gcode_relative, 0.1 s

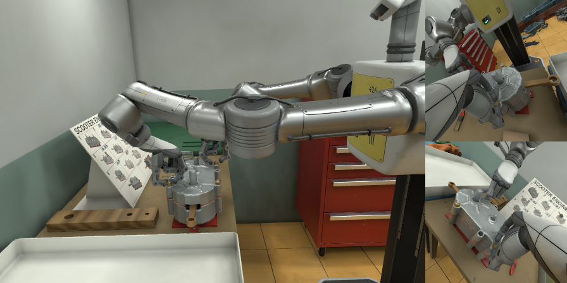R 555 -72 894, 0 0 -100, 95 31 0, 8, tips 17 33 122, 18 68 123, 7 47 77, -11 44 68. L 685 74 893, 0 0 -100, 86 50 0, 7, tips 17 -34 122, 18 -68 123, 7 -47 73, -10 -43 64. Base. Camera 546 822 1243, 2 -96 -30, -100 -1 -4

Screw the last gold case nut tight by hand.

T1 G91 G1 X-0.3 Y-0.8 Z-0.1 A-0.3 B0.4 C6.5 S8.6
T1 M100 (ring) 0.0 0.1 1.6
T2 G91 G1 X0.0 Y0.0 Z0.0 A0.3 B-0.3 C7.0 S8.3
T2 M100 (middle) 0.0 0.1 1.1
T2 M100 (ring) 0.0 0.1 1.8
